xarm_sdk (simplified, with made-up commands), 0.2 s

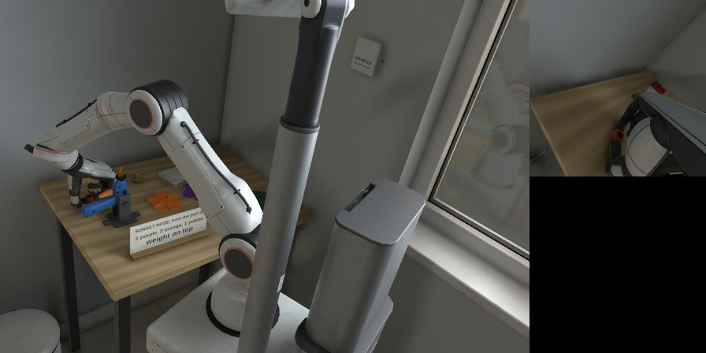R 715 -79 -3, 0 0 -100, 13 -99 0, 11, tips 24 42 154, 25 87 156, 9 61 101, -14 57 90, -30 56 81. Base. Camera -293 641 859, 42 -75 -50, -81 -56 16
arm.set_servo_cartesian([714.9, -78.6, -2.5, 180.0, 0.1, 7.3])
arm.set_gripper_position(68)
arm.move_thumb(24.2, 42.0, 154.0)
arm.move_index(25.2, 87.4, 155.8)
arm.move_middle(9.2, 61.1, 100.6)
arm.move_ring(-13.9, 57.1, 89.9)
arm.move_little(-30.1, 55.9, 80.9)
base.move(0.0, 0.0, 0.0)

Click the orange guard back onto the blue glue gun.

arm.set_servo_cartesian([714.8, -78.5, -2.7, 180.0, 0.1, 7.4])
arm.set_gripper_position(0)
arm.move_thumb(25.2, 48.0, 152.1)
arm.move_index(26.0, 82.9, 154.1)
arm.move_middle(9.2, 61.2, 96.1)
arm.move_ring(-13.9, 57.1, 85.9)
arm.move_little(-29.1, 56.9, 77.3)
base.move(-0.1, 0.2, 0.0)
